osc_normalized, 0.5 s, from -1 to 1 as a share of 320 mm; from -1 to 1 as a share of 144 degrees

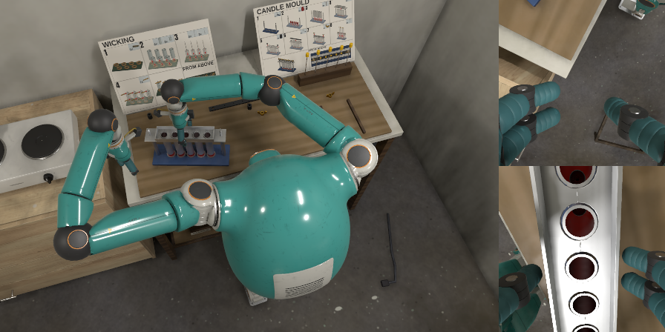R 376 230 1032, 2 0 -100, 96 -29 2, 64, tips 0 -41 145, 12 40 147, -12 40 147. L 245 418 1124, 0 0 -100, -91 -42 0, 35, tips 0 27 146, 12 -25 147, -12 -25 146. Base. Camera -417 200 2193, 46 -11 -88, -27 -96 -2

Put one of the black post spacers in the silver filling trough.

[0.000, 0.000, 0.063, 0.000, 0.000, 0.000, -0.06, 0.000, 0.000, 0.000, 0.000, 0.000, 0.000, 0.000, 0.000, 0.000, 0.000, 0.000, 0.000, 0.000, 0.000, 0.000, 0.45, 0.000, 0.000, 0.000, 0.000, 0.000, 0.000, 0.000, 0.000, 0.000, 0.000, 0.000, 0.000]
